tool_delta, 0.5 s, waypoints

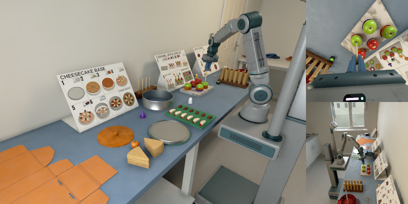R 435 370 1453, -3 96 27, -99 1 -13, 7. Base. Camera 544, 1 42 91, 100 -3 0

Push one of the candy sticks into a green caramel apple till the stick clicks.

R509499531500500500493 B500500500
